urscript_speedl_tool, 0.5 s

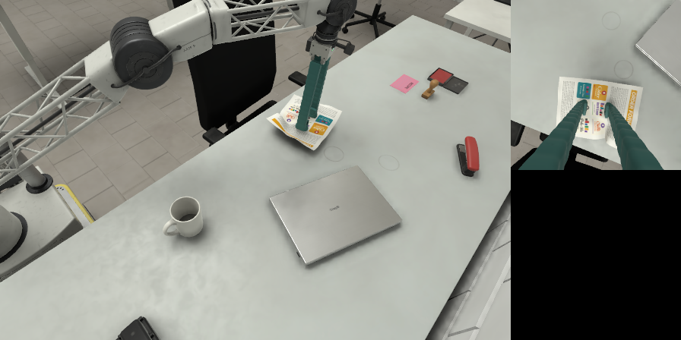R 221 755 830, 0 100 0, -51 0 -86, 60. Camera 1535, 3 79 61, 100 -4 0

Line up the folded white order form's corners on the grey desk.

speedl(in_tool([-0.002, 0.001, 0.021, 0.00, 0.00, 0.00]), a=5)
rq_move(175)
